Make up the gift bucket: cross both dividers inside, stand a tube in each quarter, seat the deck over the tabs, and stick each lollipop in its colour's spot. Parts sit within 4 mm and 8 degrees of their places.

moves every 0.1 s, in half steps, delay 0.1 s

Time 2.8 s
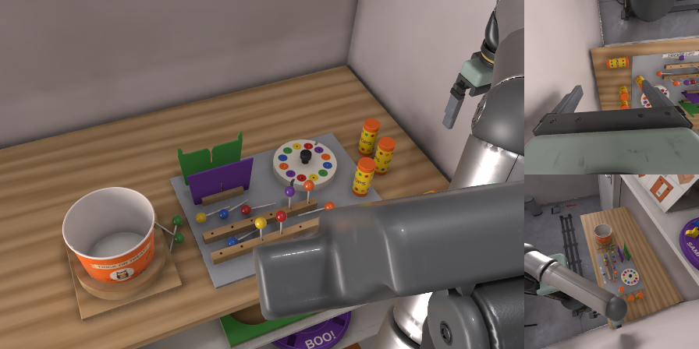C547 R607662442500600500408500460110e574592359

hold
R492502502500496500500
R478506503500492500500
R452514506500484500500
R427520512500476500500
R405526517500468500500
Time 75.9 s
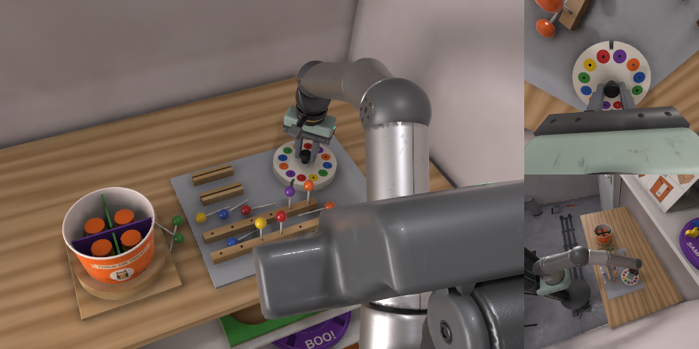C547 R533723473500600500407500537027e552620396

R500500500500500500490
R500490500500500500490
R500476500
R500452500
R500434500
R500416500e507472478
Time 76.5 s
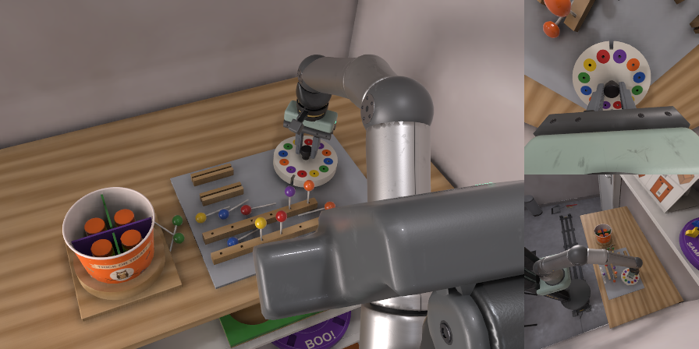C547 R533716473500600500407500537027e552616393

R496410498
R485416489500496500500
R469432476500490500500
R448450459500482500500
R429466446498476500500
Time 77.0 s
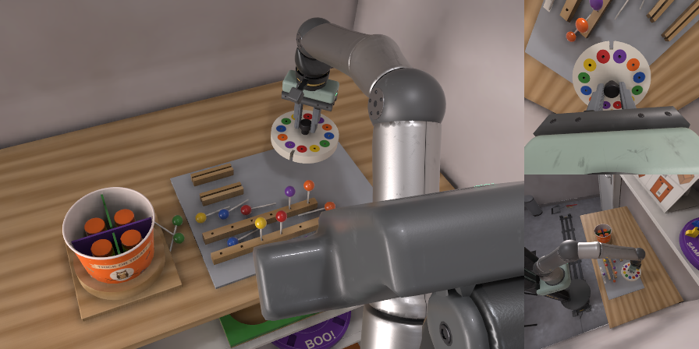C547 R528694469500600501405500532027e551607384

R415476434498472500500
R408484431500470500500
R406484429500468500500
R408484431500468500500e478476471
R408484431498470500500e481480473
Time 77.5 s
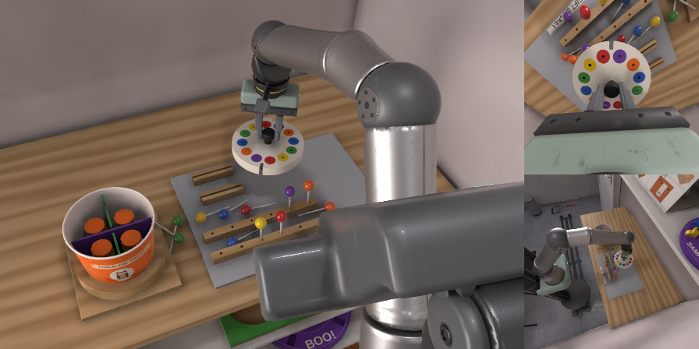C547 R504688450500600500400500504027e544598374

R408484429498470500500e475484473
R406486429500468500500e473488475
R406486429500468500500
R408490431500470500500
R408494431500470502500
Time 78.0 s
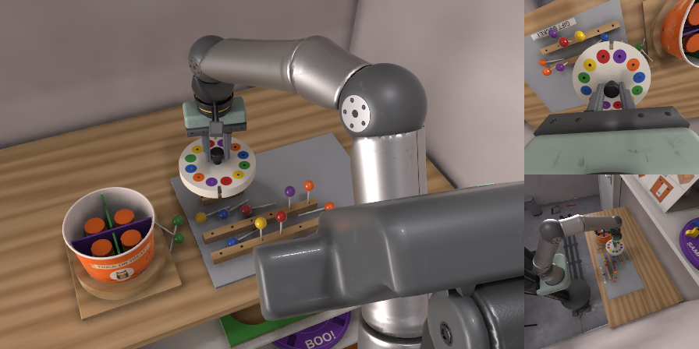C547 R478684430500600500403501474027e536595368

R417498436498472502500
R431500445498478500500
R450502462500484500500
R469502478500490500500
R486500491500494500500
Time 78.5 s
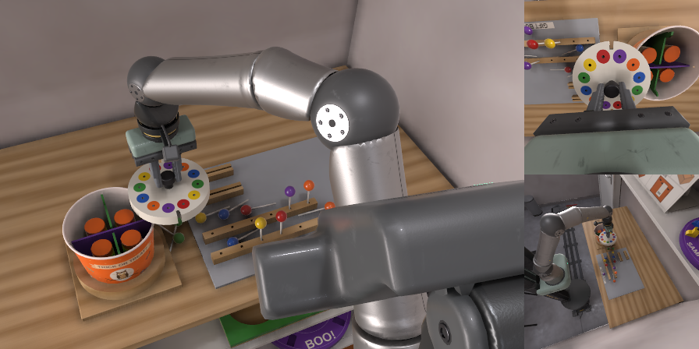C547 R461684416500600500411500455027e530595366

R496500498
hold
hold
hold
R490500493
R473500485
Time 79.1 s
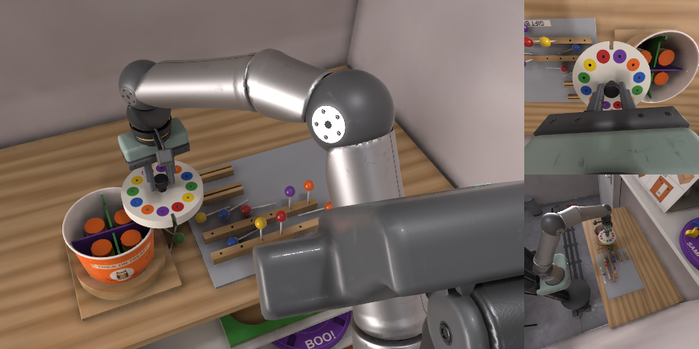C547 R459684415500600500412500453027e528596366

R453498474
R438498467
R428498462e462516506
R428500462e460520506
R440506469
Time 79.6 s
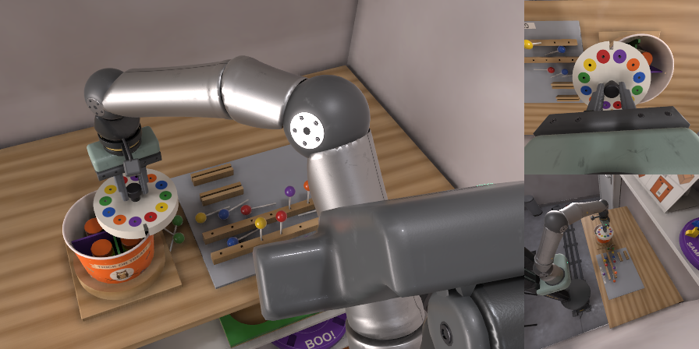C547 R443684406501600500412500453027e519600367

R455510474
R473516487
R490522495
R500520500
R502516500
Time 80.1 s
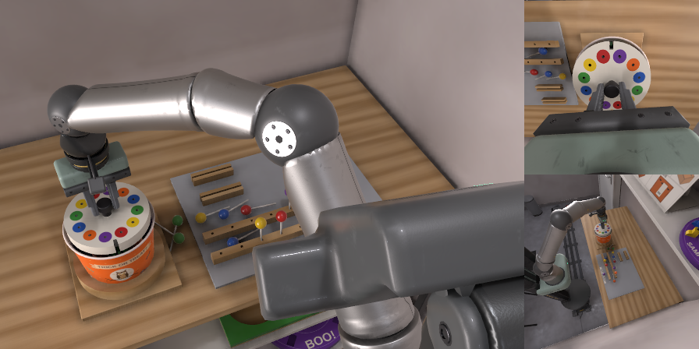C547 R435688402500600500412500453027e514603368

R500512500
R500508500
hold
hold
hold
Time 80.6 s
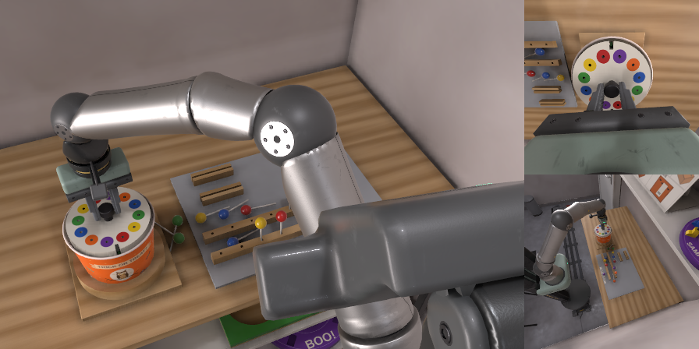C547 R435691402500600500412500453027e513603368

R500506500
R498514500
R498518500
R498518500500500500518
R500510500
hold
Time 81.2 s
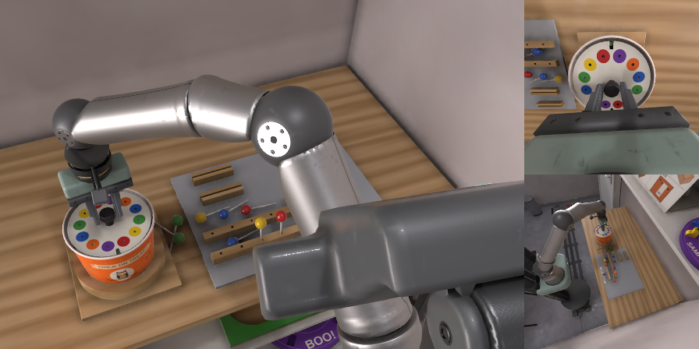C547 R434694402500600500412500453045e512604369

hold
R500498500
R500488500
R500472500500502502500
R504452504496508504500
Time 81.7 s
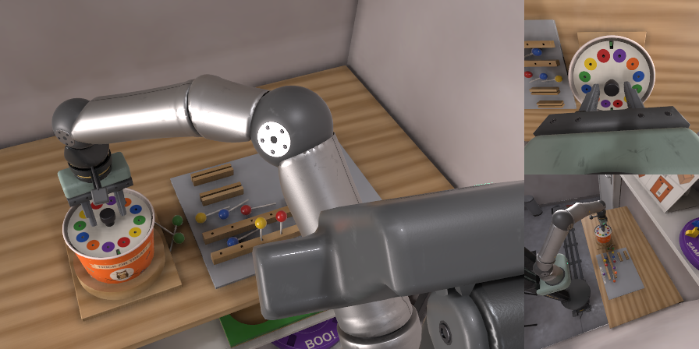C547 R435691402500600500411500453045e513603368

R513440511490516507500
R532450532482528509500
R549468554477538511487
R562486569473542511500e554510541
R568498575471542512500
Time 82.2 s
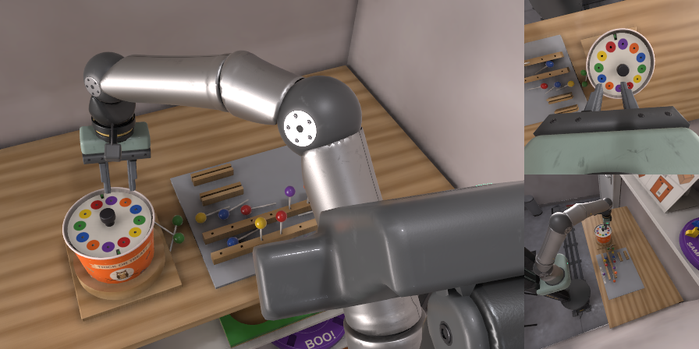C547 R444680413489598484403486481032e524602373

R566514573468542510500
R559532563468540508500
R542558546466538506500
R532582532466538504500
R523600527464538500500
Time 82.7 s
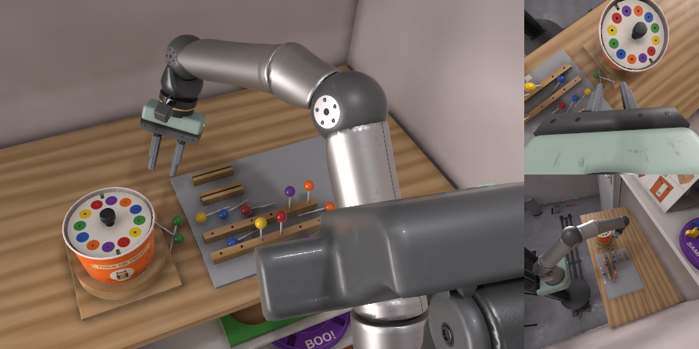C547 R459693428472588462405481525032e533612387

R521604523462536498500
R521604521462534498500
R519600517466532498500
R508588508472526497500
R498572498480518499500e508558530
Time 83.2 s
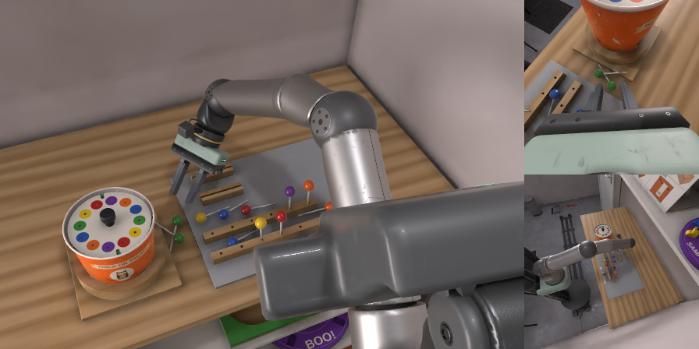C547 R463720433459573445418497557032e535634402

R493546490490508501500
R493524488498502500500
R494510492
hold
hold
